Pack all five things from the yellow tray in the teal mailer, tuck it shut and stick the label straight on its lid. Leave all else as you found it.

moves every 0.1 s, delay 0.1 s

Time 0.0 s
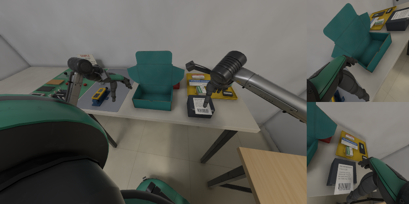C545 R560583336500600499558500582096t515488623i521606624m504606625r487607622l472604602e593551246 L454582353500600500442500419096t515512623i521394624m504394625r487393622l472396602e410588277 E535539

hold
E490502
E466506
E432512
E398517
E376521
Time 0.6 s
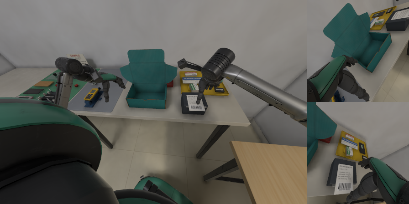C547 R549583341500600500550500587096t515488623i521606624m504606625r487607622l472604602e591550256 L442582348500600500450500413096t515512623i521394624m504394625r487393622l472396602e406588268 E530540

E371522
E384520
E414515
hold
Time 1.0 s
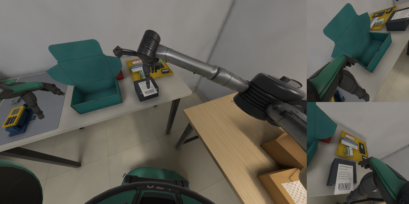C553 R489581352501600500502500600096t515488623i521606624m504606625r487607622l472604602e567548297 L392580307500600500497500400096t515512623i521394624m504394625r487393622l472396602e398585220 E501545

hold
hold
hold
hold
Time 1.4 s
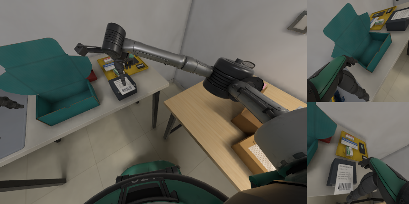C554 R469580349501600500485500599096t515488623i521606624m504606625r487607622l472604602e555548307 L380579288500600500514500401096t515512623i521394624m504394625r487393622l472396602e401585203 E491547

hold
hold
R516501507500507500500t500505501i500495501m500495500r500495500l500497502
R532503514500515500500t500510501i500490501m500489500r500490500l500492504
R542505518500520500500t500507502i500496501m500496500r500493500l500495503e523495501
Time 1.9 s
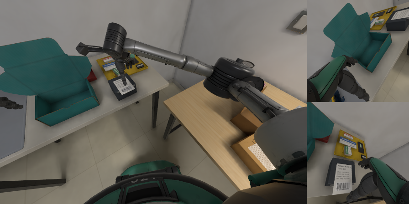C554 R472581350501600500491500600096t515491624i521602625m504603625r488603622l472603603e555548308 L380579288500600500515500401096t515512623i521394624m504394625r487393622l472396602e402585203 E491547

R541505518500520500500t500517502i500492501m500495500r500494500l500496502e522492501 L501499500
R541504518500519500500t500502500i500497500m500497500l501500500e521491500
R540503518500519500500t500508501i500495501r500498500l500498501e519488500
R540504517500519500500t500493498i500502499l500499500
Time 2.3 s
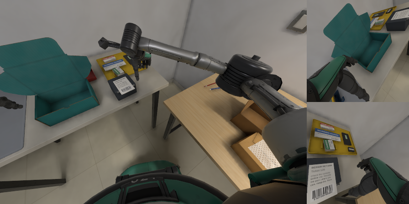C554 R488582357500600500518500598077t515503626i521594626m504596625r488596622l472598606e564546307 L380579288500600500515500401096t515512623i521394624m504394625r487393622l472396602e401585203 E491547

R541505518500519499500t500502500i500499500m500498500
R541506518500519500500t500512500i500493500m500496500e515493498
R540506518500520500500t500500499i500501500m500499500e514490499
R541507518500520500500t500494499m500501500
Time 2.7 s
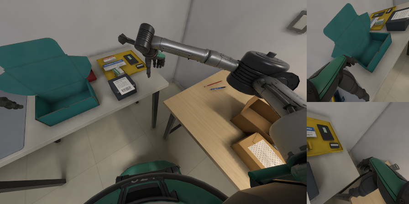C554 R505585364500600500543500590069t515508626i521590626m504593625r488596622l473593608e571543307 L380579288500600500515500401096t515512623i521394624m504394625r487393622l472396602e401585203 E491547

R540509517500519499500i500505499
R540509518500519500500
R540510518500519500500m500501500
R541512518500519500500t500499500
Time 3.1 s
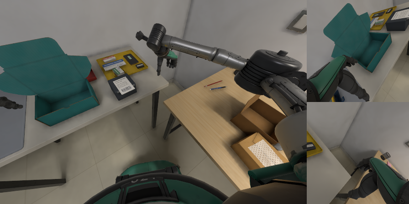C554 R521588371500600500566500575081t515499625i521595625m504595625r488596622l473593608e576541306 L380579288500600500515500401096t515512623i521394624m504394625r487393622l472396602e401585203 E491547

R540513518500519500500
R541513518500519500500
R540513518500519500500
R540513517500519499500
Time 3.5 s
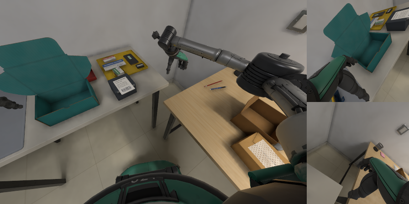C554 R538593378500600500583501555082t515498625i521595625m504595625r488596622l473593608e578543305 L380579288500600500515500401096t515512623i521394624m504394625r487393622l472396602e401585203 E491547

R540514517500520499500
R540514518501520500500
R538513517501518500500
R525508510501511500500
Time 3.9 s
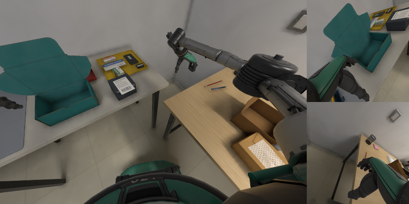C554 R554599385500600500595501530082t515498625i521595625m504595625r488596622l473593608e576544305 L380579288500600500515500401096t515512623i521394624m504394625r487393622l472396602e401585203 E491547

hold
hold
R499499500500500499500
hold
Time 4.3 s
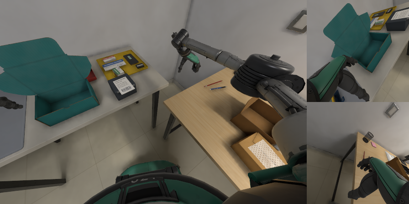C554 R558600387500600500597500524082t515498625i521595625m504595625r488596622l473593608e575544306 L380579288500600500515500401096t515512623i521394624m504394625r487393622l472396602e401585203 E491547

hold
hold
B501501501
B506502506
B513505512
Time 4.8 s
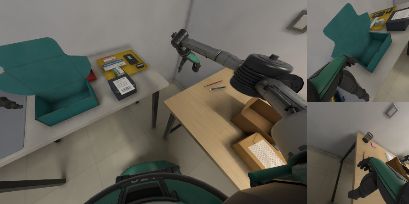C554 R558600387500600500597500524082t515498625i521595625m504595625r488596622l473593608e574544306 L380579288500600500515500401096t515512623i521394624m504394625r487393622l472396602e401585203 E491547

B520508519
B526512524
B531514530
B535516534
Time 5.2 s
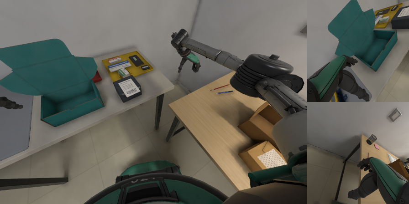C554 R558600387500600500597500524082t515498625i521595625m504595625r488596622l473593608e574544306 L380579288499600500515500401096t515512623i521394624m504394625r487393622l472396602e401585203 E491547

B538517537
B541518539
B543519541
B543520542
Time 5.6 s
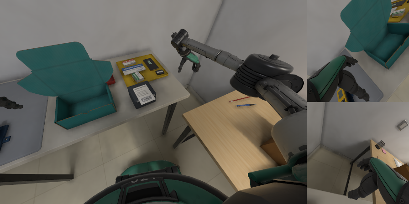C554 R558600387500600500597500524082t515498625i521595625m504595625r488596622l473593608e574544306 L380579288499600500515500401096t515512623i521394624m504394625r487393622l472396602e401585203 E491547

B541519540
B539518538
B536516534
B531514530
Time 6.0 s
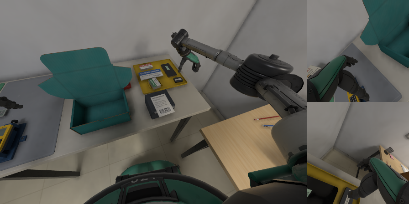C554 R558600387501600500597500524082t515498625i521595625m504595625r488596622l473593608e574544306 L380579288500600500515500401096t515512623i521394624m504394625r487393622l472396602e402585202 E491547

B526511525
B520508520
B514506513
B506503506
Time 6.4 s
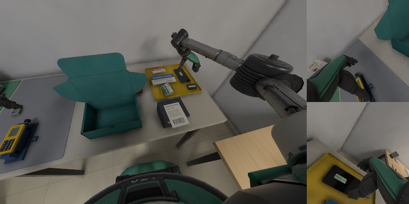C554 R558600387501600500597499524082t515498625i521595625m504595625r488596622l473593608e574544306 L380579288500600500515500401096t515512623i521394624m504394625r487393622l472396602e402585202 E491547

hold
hold
hold
hold
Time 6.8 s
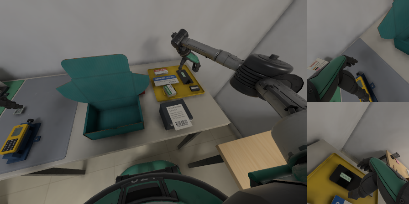C554 R558600387500600500597500524082t515498625i521595625m504595625r488596622l473593608e574544306 L380579288500600500515500401096t515512623i521394624m504394625r487393622l472396602e401585203 E491547

hold
hold
hold
R501508500t500501500i500498500m500499500r500499500l500502499
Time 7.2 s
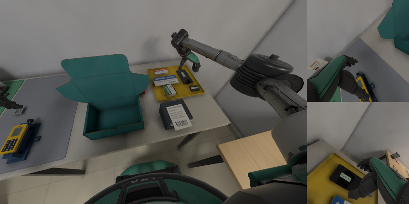C554 R558600387500600500597500524082t515498625i521595625m504595625r488596622l473593608e574544306 L380579288500600500515500401096t515512623i521394624m504394625r487393622l472396602e401585203 E491547

R501517500t500503500
R500522500t500508501i500495501m500498500
R500521501t500501500i500499500m500499500r500499500l499503499
R501521501t500498500i500501500
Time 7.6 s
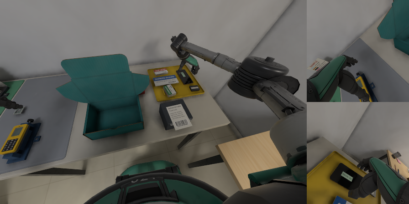C554 R558606387500600500597500524077t515502625i521593625m504594625r488595622l473592608e573546306 L380579288500600500515500401096t515512623i521394624m504394625r487393622l472396602e401585203 E491547

R501520500
R500513500
R500505500
hold
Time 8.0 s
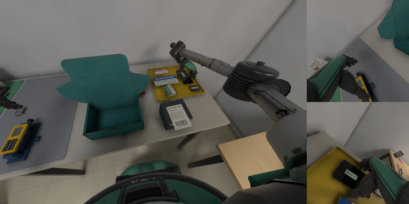C554 R558613387501600500597499524078t515500625i521594625m504594625r488594622l472595607e570549306 L380579288500600500515500401096t515512623i521394624m504394625r487393622l472396602e401585203 E491547

Rt500499500
Rt500504500i500497500m500498500
Rt500510500i500495500m500497500r500494500l500495502
Rt501516500i500491500m500495500
R501497500t501517500i500491500m500493500r500493500l500494502
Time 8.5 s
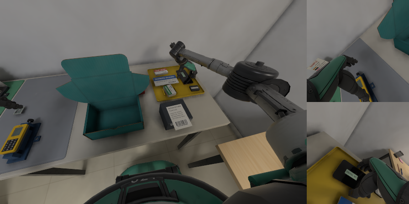C554 R558613387501600500597499524072t515504625i521590625m504592625r488591622l472593608e570549306 L380579288500600500515500401096t515512623i521394624m504394625r487393622l472396602e401585203 E491547

R501490500t501516499i500491500m500492500r500494500l500494501
R500477497500499500500t501515499i500489500m500493500r500494500l500494500
R497465491500497500500t500515499r500498500
R492464478500493500500i500488500r500499500
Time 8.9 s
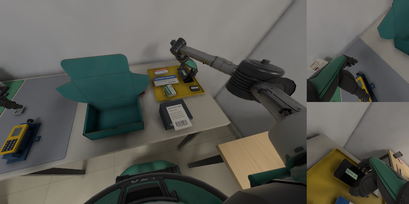C554 R558608386500600500597500525065t516508625i521588625m504588625r488585622l472585609e572547305 L380579288500600500515500401096t515512623i521394624m504394625r487393622l472396602e401585202 E491547

R486473463500488500500t500516499i499489500r500499500
R482483450500484500500
R480487445499482500500
R479488444499482500500
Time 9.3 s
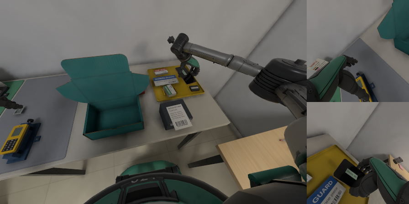C554 R552598372500600501591499541065t515508625i521588626m504588625r488585622l472584609e587544301 L380579288500600500515500401096t515512623i521394624m504394625r487393622l472396602e401585203 E491547

R479487445499482500500
R479488445499481500500e522491487
R479488445499481500500e519490488
R479488445499481500500e515492490
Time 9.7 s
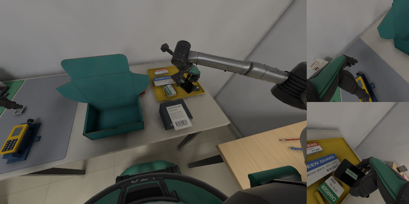C554 R544593350501600501578499563065t515508625i521588626m504588625r488585622l472584609e598542295 L380579288500600500515500401096t515512623i521394624m504394625r487393622l472396602e401585203 E491547

R478488445499482500500
R475489448499482500500e505493498
R471490454499482501500e498488504
R464493462499481500500e485482514
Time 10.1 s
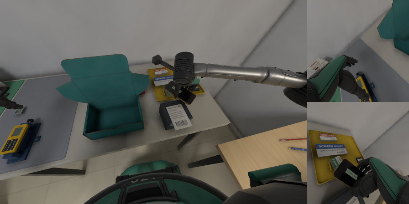C554 R534589329500600501560499580065t515508625i521588626m504588625r488585622l472584609e603540292 L380579288500600500515500401096t515512623i521394624m504394625r487393622l472396602e401585203 E491547

R457496470499481500500e474479521
R450498477499481500500e463479525
R445500483499482500500e456481526
R442502486499482500500e453489524
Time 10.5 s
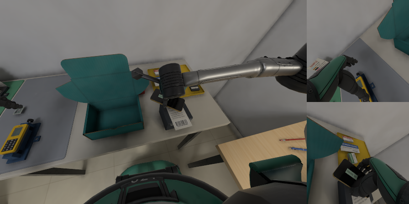C554 R517587318500600500537499593065t515508625i521588626m504588625r488585622l472584609e594532299 L380579288499600500515500401096t515512623i521394624m504394625r487393622l472396602e401585203 E491547

R442502488500482500500
R442501488500482501500
R442501487500482501500t499516499i500489500
R442501487500482501500
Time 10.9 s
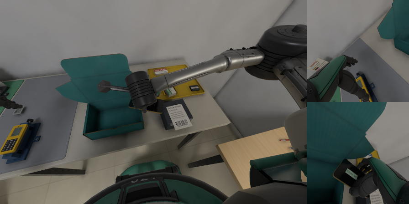C554 R493588313500600500513500599065t515508625i521588626m504588625r488585622l472584609e574529307 L380579288499600500515500401096t515512623i521394624m504394625r487393622l472396602e401585203 E491547

R442501488500481500500
R442502488500481501500
R442502488500482501500
R454501490500486501500
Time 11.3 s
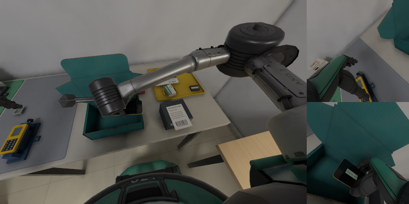C554 R470589308501600500488500599065t514508625i521588626m504588625r488585622l472584609e556529310 L380579288499600500515500401096t515512623i521394624m504394625r487393622l472396602e401585203 E491547

R476499495500492501500
R494499499
hold
hold
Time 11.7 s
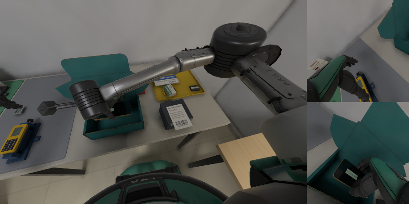C554 R461589306500600500478500597065t514508625i521588626m504588625r488585622l472584609e547529309 L380579288500600500515500401096t515512623i521394624m504394625r487393622l472396602e401585203 E491547

hold
Rt502516499
R500509501
R500528503
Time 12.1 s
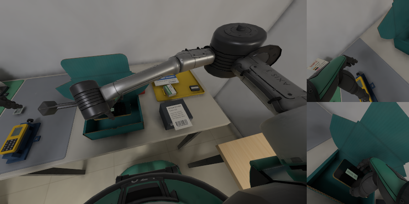C554 R461590306500600500478500597065t514508625i521588626m504588625r488585622l472584609e547530309 L380579288500600500515500401096t515512623i521394624m504394625r487393622l472396602e401585203 E491547

R500543504
R499549505
R499542504e496523497
R500530502
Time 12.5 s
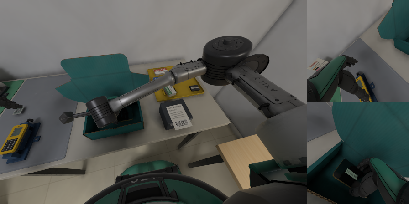C554 R461607308500600500478500597065t515508625i521588626m504588625r488584622l472584609e546536309 L380579288500600500515500401096t515512623i521394624m504394625r487393622l472396602e401585203 E491547

R500516500
hold
hold
hold
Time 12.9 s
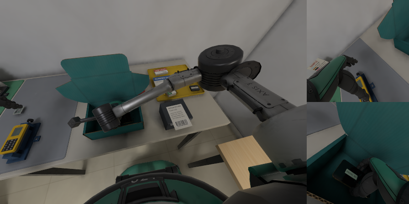C554 R461613308500600500478500597065t515508625i521588626m504588625r488584621l472584609e545541308 L380579288500600500515500401096t515512623i521394624m504394625r487393622l472396602e401585203 E491547

R500501500t500508500i500495500m500497500
Rt500501500i500500501m500499500
Rt500499500i500501500m500501500r500501500l500501500
Rt500499500i500502500m500502500r500502500l500502500
Rt500498500i500502500m500503500r500503500l500503500
Rt500497500i500503500m500503500r500504500
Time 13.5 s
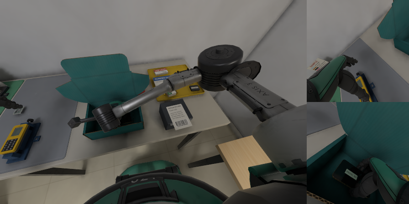C554 R461613308500600501478499598069t515506625i521590626m504590626r488585621l472586609e545541308 L380579288500600500515500401096t515512623i521394624m504394625r487393622l472396602e401585203 E491547

R500500500t500491500i500507500m500509500r500513500l500509498
Rm500510500r500513500l500511497
Rm500509499r500510500
Rr500503500l500504498
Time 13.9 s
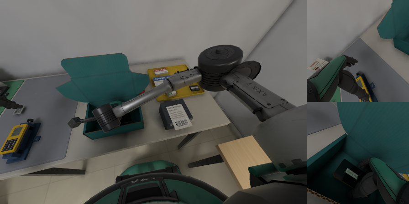C554 R461613308500600500478500598086t515497625i521597626m504599626r488598621l472596606e545541308 L380579288500600500515500401096t515512623i521394624m504394625r487393622l472396602e401585203 E491547

Rm501503499r500499500
R501498500m501501500
R501489500m501500500l500502499
R500475500m500498500
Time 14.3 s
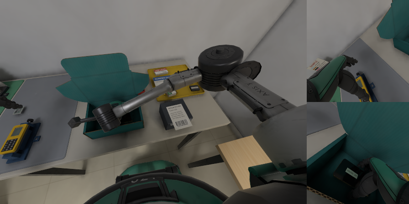C554 R461612308500600500478500598088t515496625i521597626m504602625r488598621l472596606e545541308 L380579288500600500515500401096t515512623i521394624m504394625r487393622l472396602e401585203 E491547

R501460500m500497500
R502450500m499497500
R512453501
R528466502
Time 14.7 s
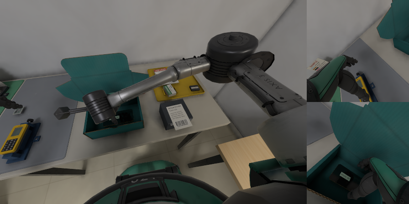C554 R461596308500600500478500598087t515496625i521597626m504599625r488598621l473597606e547534309 L380579288500600500515500401096t515512623i521394624m504394625r487393622l472396602e401585203 E491547

R544481504
R555490506
R560495506
R561497506
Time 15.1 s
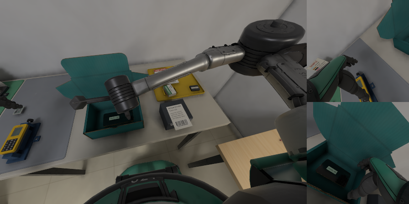C554 R479589310499600500478500598086t515496625i521597626m504598625r488598621l473597606e563528309 L380579288500600500515500401096t515512623i521394624m504394625r487393622l472396602e401585203 E491547

R560497506499500499500
R559497506497500497500
R556498511496500497500
R550499518
